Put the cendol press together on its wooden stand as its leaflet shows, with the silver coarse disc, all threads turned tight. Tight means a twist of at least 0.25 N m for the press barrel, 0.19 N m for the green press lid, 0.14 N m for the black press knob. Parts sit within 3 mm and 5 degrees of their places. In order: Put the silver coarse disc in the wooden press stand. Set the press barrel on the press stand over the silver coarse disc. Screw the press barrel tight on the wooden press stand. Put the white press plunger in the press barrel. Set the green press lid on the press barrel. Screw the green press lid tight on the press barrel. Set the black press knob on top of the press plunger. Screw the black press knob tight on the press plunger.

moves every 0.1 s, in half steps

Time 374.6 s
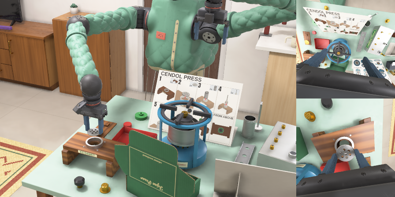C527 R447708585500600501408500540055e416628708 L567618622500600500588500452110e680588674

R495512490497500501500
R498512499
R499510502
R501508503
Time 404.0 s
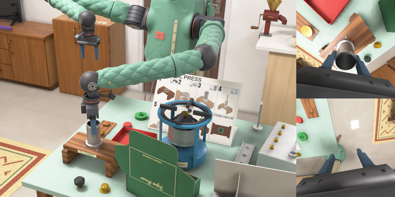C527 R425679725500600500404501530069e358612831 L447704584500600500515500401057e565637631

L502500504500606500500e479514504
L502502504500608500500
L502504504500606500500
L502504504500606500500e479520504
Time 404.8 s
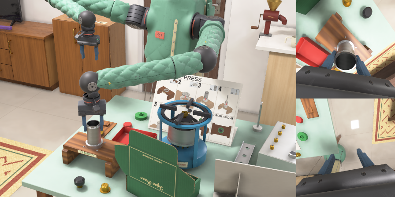C527 R425679725500600500404501530069e358611831 L447704583500600500400500494057e565640631

L504512505500532500500
L504512505500518500500
L504512505500514500500
L504512505500512500500
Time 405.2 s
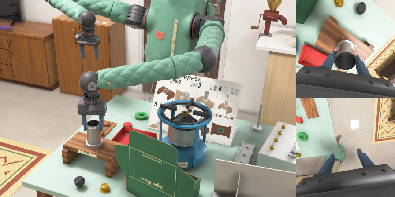C527 R425679725500600500404501530069e358611831 L447704583500600500400500508057e565640631

L504512505500512500500
L504512505500514500500
L504512505500514500500
L504512505500514500500
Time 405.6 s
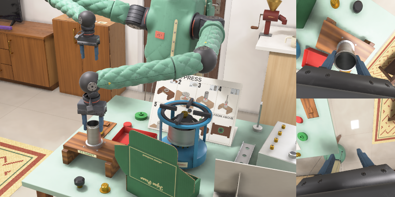C527 R425679725500600500404501530069e358611831 L447704583500600500402500518057e565640631

L504512505500514500500
L504512505500512500500
L505512503501506498500
L503510502501504498500
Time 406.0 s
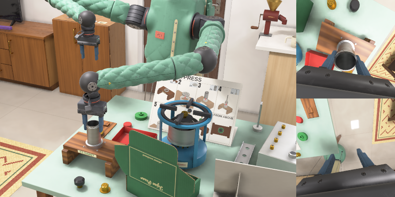C527 R425679725500600500404501530069e358611831 L447704584500600499403500525056e565641631

L503510502501504498500
L503510502500504500500
L503510502500506500500
L503510502501508498500
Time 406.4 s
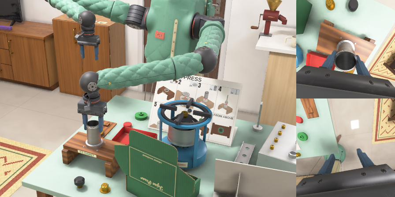C527 R425679725500600500404501530069e358611831 L447704584500600499404500529056e565641631

L503510502501512498500
L503510502501516498500
L503510502501514498500
L503498502500496500500
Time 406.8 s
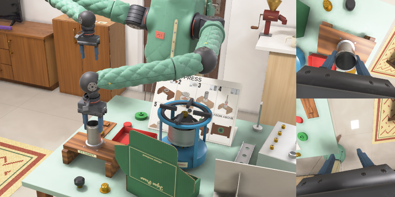C527 R425679725500600500404501530069e358611831 L447704584500600500406500535056e565641631

hold
hold
hold
hold
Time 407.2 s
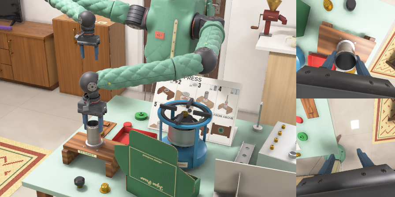C527 R425679725500600500404501530069e358611831 L447704584500600500406500534056e566641631

L502498501500496500515
hold
hold
hold
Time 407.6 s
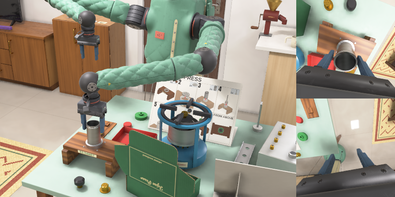C527 R425679724500600500404501530069e358611831 L447705584500600500405500532071e565641631

hold
hold
L503492502
L503484502
L504464500
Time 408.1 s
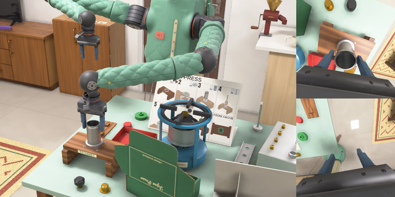C527 R425679725500600500404501530069e358611831 L447702584500600500405500532071e566641631

L508444502
L519426507e501468503
L536418514499500502497
L566430523
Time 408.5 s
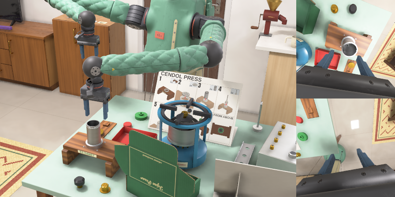C527 R425679725501600500404501530069e358611831 L452687586499600499405500532068e571633630

L591452531
L610468538e597490490
L617476542503500499497e605492495
L621480542e608500499
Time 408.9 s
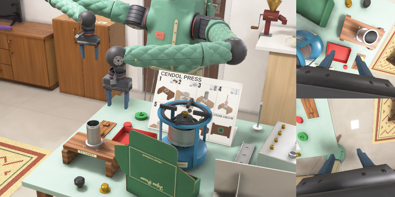C527 R425679724500600500404501530069e358612831 L476681594499600499405500532065e595629628

L622482545e609502505
L620482544e608500511
L620484544501500498496
L623488543
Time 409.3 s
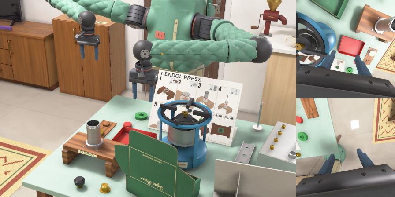C527 R425679725501600500404501530069e358612831 L502677604499600498405500532061e623628631

L623490543
L623492543e604506532
L623494543503498499496
L623492543
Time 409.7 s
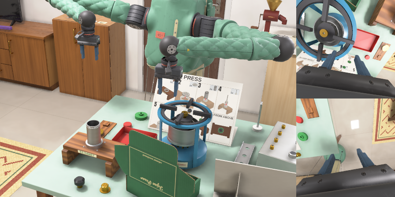C527 R425679724500600500404501530069e358612831 L528676613499600499405500531057e649630640

L620494544
L620494544
L622494545501500498496e600512562
L620492544e597512567
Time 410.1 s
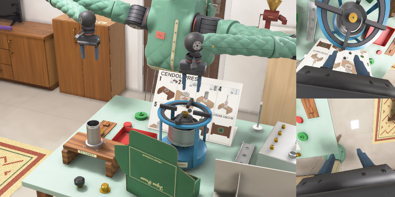C527 R425679724500600500404501530069e358612831 L555675623500600499405500531053e673633653

L622492545e597522575
L618494545e591524578
L619494543503500499496e589524586
L620492544
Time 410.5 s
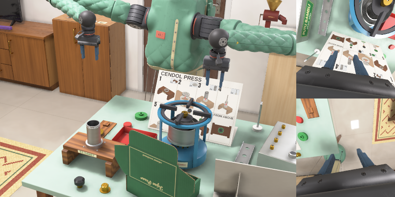C527 R425679724500600500404500530069e358612831 L581674632499600499405499531049e696638673

L618492545
L620492544
L620494544501500498496
L621494547
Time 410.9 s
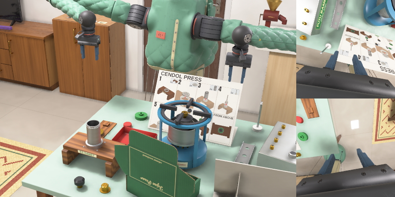C527 R425679724500600500404500530069e358612831 L608673642499600500405500531045e714645698

L615498546e551536610
L608512541e545538611
L601528537500498500497e536536610
L589550535e528526605
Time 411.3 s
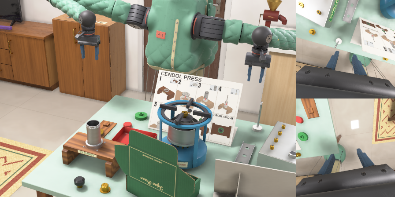C527 R425679724500600500404500530069e358612830 L631678651499600500405499530042e725653725

L571568529e522522592
L550568521e514512569
L534562513e509506547
L518544509e501504522
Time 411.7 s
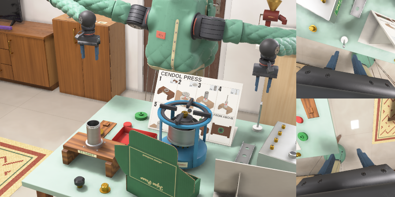C527 R425679724500600500405500530069e358612830 L641692654499600500405499530042e728657743

L509530505
L501520503
L500512504
L499504502
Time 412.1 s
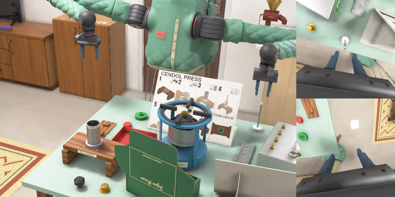C527 R425679724500600500404500530069e357611830 L642697655499600500405499530042e729657745

L499500502
hold
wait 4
L497496505
hold
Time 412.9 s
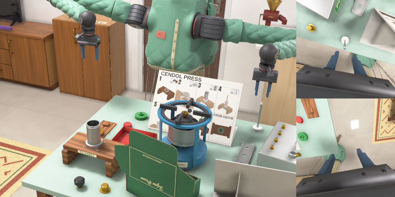C527 R425679724500600500404500530069e357611830 L642697655499600500405500530042e729657745

hold
hold
L498500499
L499506497
L500520493501500498500
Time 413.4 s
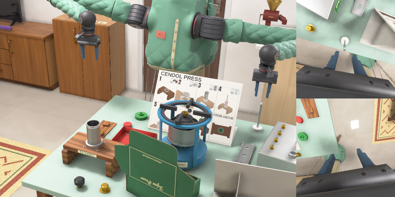C527 R425679724500600500404500530069e357611830 L642699654500600500405500530042e729657745

L502532489
L501540491e500496488
L501546498e498502492
L499546502e500504496
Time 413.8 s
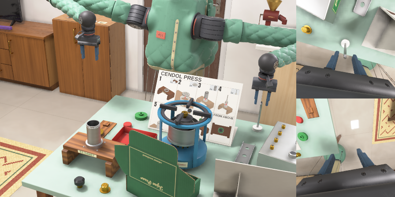C527 R425679724500600500404500530069e358612830 L642709652500600501405500530042e729656743

L499536502
L501524503
L501512503
hold
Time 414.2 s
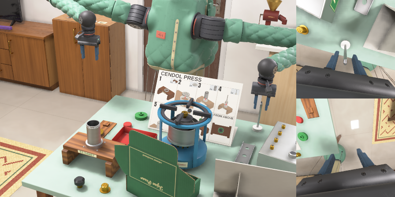C527 R425679724500600500404500530069e358612830 L642714652500600500405500530042e729656744

hold
hold
L499496502498500499460
hold
L498496503500500500500
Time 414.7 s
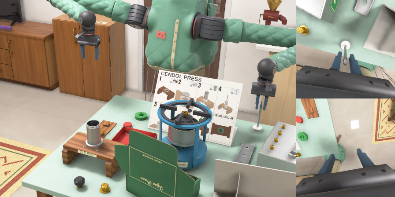C527 R425679724500600500404500530069e358612830 L642714652500600500405501530014e729656743

hold
hold
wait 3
L501492503
L501484503
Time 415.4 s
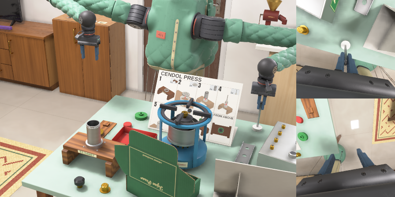C527 R425679724500600500404500530069e358612830 L642713652500600500405500530009e729656744

L499458502
L497430501e498502487
L495400497e496506476
L492380490e491502457
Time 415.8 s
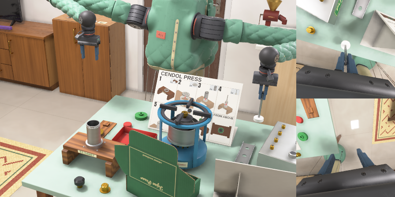C527 R425679724500600500404500530069e358612830 L641696651500600500405500530009e728657742

L478378471e486490426
L463386450e478482396
L449400425
L439414412
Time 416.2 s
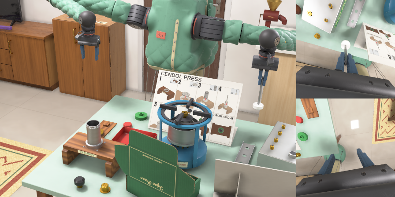C527 R425679724500600500404500530069e358612830 L633673638500600500405500530009e724653723

L431418401
L431428401
L427434396
L423440395
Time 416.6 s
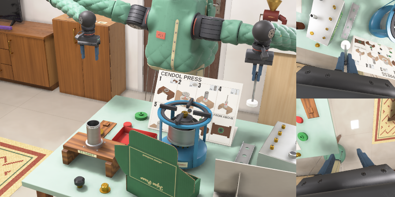C527 R425679724500600500404500530069e358612830 L617659614500600501405500530009e712643694

L416444403e417456385
L409444415
L396448440
L382454464
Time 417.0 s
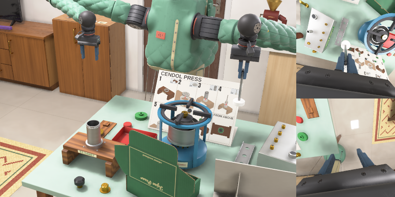C527 R425679724500600500404500530069e358612831 L595648597500600501405500530009e694634671

L369462482
L360474488e398464418
L355486490e392460424
L354492492
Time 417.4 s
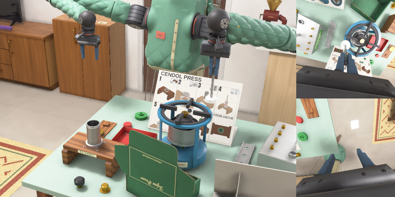C527 R425679724500600500404500530069e358612831 L565644593501600500405501530009e673626654

L357496494
L357496494
L358496492e375478444
L355498493e368476449
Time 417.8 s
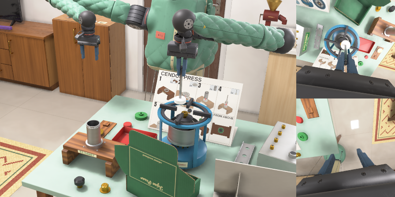C527 R425679724500600500404500530069e358612831 L532644591501600500405501530009e648621641

L360498493e363480456
L358500492e358486461
L361504491e358494469
L361510491e354496475
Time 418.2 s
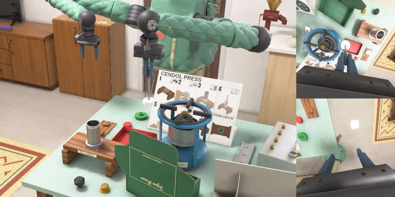C527 R425679724500600500404500530069e358612831 L500645588501600501405501530009e620617633

L362518492e354502483
L363524491e350508490
L365528489e348512497
L365530489e343514506
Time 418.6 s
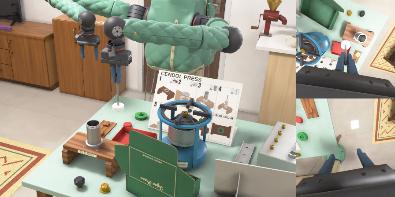C527 R425679725500600500404500530069e358612831 L469651586501600501405501530009e590617630

L375530491e352518514
L393530492e368520519
L428524492
L461520495
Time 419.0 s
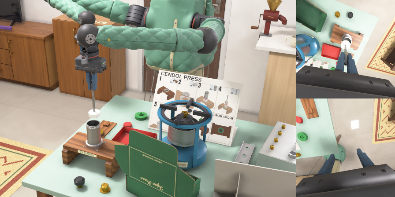C527 R425679724501600500404501530069e358611831 L447657584501600500405501530009e565619633

L488520497
L500518500
L503512499
L503506499
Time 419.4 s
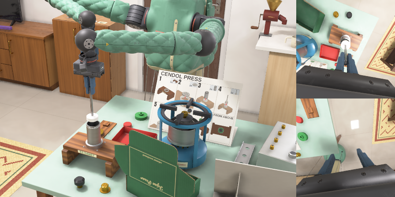C527 R425679725500600500404500530069e358611831 L446662584500600500405500530009e563622633

L502502501
hold
hold
hold
hold
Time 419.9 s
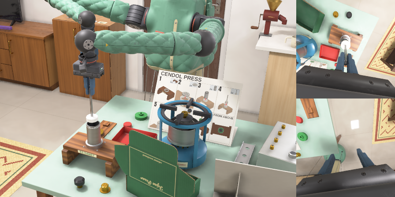C527 R425679725500600500404501530069e358611831 L446662584501600500405500530009e563622633

hold
hold
L503498502
hold
hold
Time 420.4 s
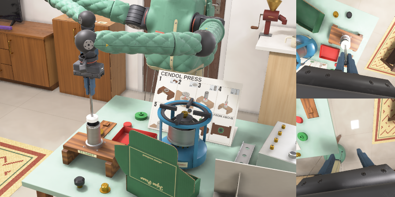C527 R425679725500600500404501530069e358611831 L446662584500600500405500530009e563622633

hold
hold
L506496501
L507496500
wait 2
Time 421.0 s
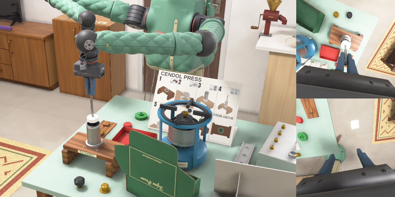C527 R425679725500600500404501530069e358611831 L446662584500600500405500530009e563622633

hold
L503498502
L506502501
L506508501
L505514499
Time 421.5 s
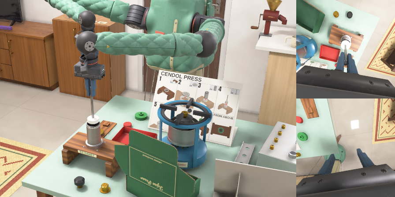C527 R425679725500600500404501530069e358611831 L447664584500600500405500530009e564623633

L504520500
L504526500
L504538500e483524501
L503552502e481530500
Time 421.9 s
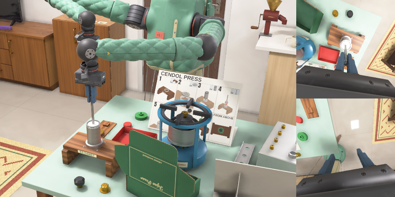C527 R425679725500600500404501530069e358611831 L447672583500600500405500530009e565626632

L503560502e486540501
L503564502e486542501
L503560502e483538501
L503548502e482532503
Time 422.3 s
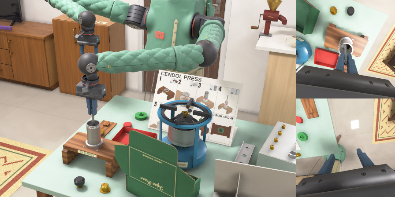C527 R425679724500600500404501530069e358611831 L447686584500600500405500530009e566633631

L503534502
L504518500
L504504500
L503500502
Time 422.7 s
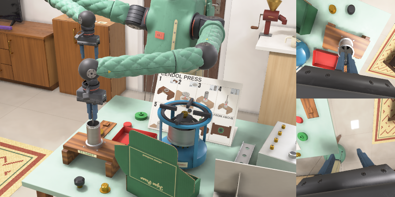C527 R425679725500600500404501530069e358611831 L447690583500600500405500530009e566636631

hold
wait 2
L503498502500500500533
hold
hold
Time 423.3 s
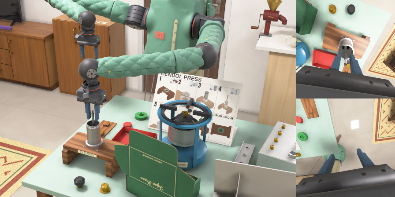C527 R425679725500600500404501530069e358611831 L447691584500600500405500530037e566636631

hold
hold
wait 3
L504490500
L504480500
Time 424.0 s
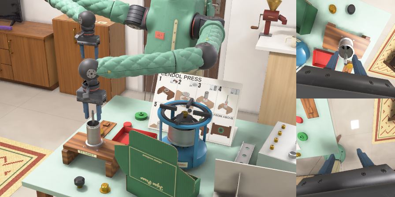C527 R425679725500600500404501530069e358611831 L447690584500600500405500530042e566636631

L503458502
L502438501
L502426501e473470510
L503428502e473468510
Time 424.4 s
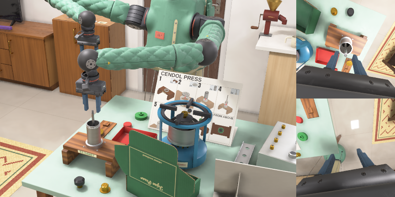C527 R425679725500600500404501530069e358612831 L447679583500600500405500530042e565630632

L503450502
L503474502
hold
hold
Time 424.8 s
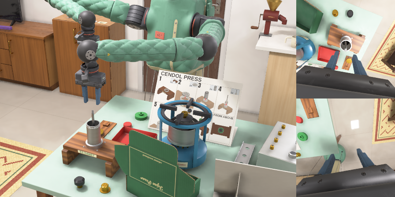C527 R425679725500600500404501530069e358611831 L447672584500600500405500530042e565627632

hold
hold
hold
B500498506
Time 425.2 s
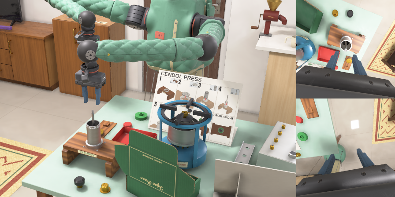C527 R425679724500600500404501529069e358611831 L447672584500600500405500530042e565627632

B499495516
B498491527
B498487537
B499484547
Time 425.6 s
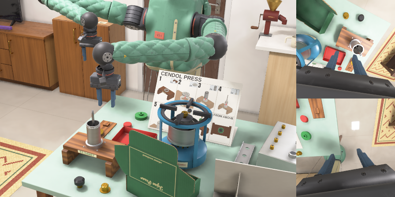C527 R430679716500600500402501520069e353611818 L466672577500600500402500521042e576627636

L502496501 B498481556
B498479563
B498477569
B497475575
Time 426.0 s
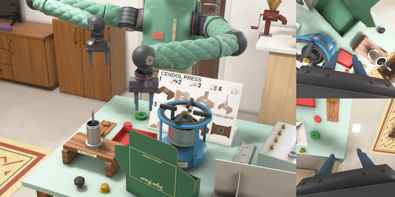C527 R440679700501600500400501503069e347611785 L499672570500600500400500504042e600627649

B497474576
B498474578
B498475576
B498475574
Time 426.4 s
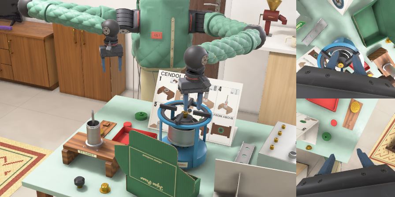C527 R461679682501600500403501477069e348611744 L552672572500600500403500478042e626627671

B498477568
B498479563
B498482554
B498484547
